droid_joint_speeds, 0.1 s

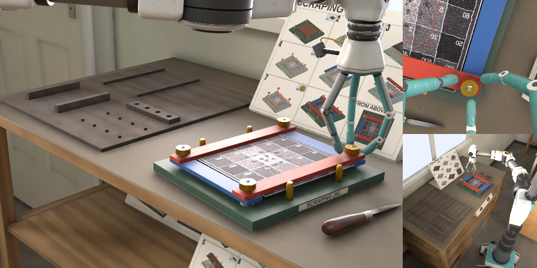R joints 83 69 -86 70 88 -85 37, 555 -646 63, 0 0 -100, 82 -58 0, 41, tips 0 -28 199, 24 12 199, -21 15 199. Torso joints 373. Base. Camera -529 -984 508, 80 49 -36, 52 -85 0

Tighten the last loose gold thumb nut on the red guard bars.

[0.05, -0.05, 0.06, 0.08, -0.02, -0.12, -1.22, 0.76, 0.000, 0.000, 0.000, 0.000, 0.000, 0.000, 0.000, 0.000, 0.000, 0.000, 0.000, 0.000, 0.00]
